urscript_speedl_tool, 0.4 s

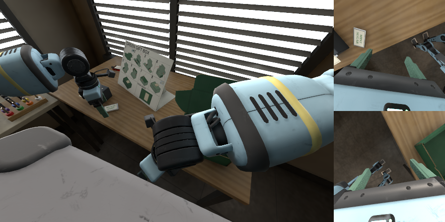R -24 376 130, -19 96 20, 72 0 70, 110. L -277 384 370, 4 100 3, 39 1 -92, 92. Base. Head 22 48. Camera 540, 0 74 67, 100 0 0

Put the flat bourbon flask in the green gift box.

speedl(in_tool([0.017, -0.040, 0.002, 0.04, 0.00, -0.14]), a=5) # right
rq_move(0) # right
speedl(in_tool([-0.155, -0.086, -0.020, -0.04, -0.10, 0.39]), a=5) # left
rq_move(39) # left
set_base([0.000, 0.000, 0.000])
set_head([0.00, 0.00])
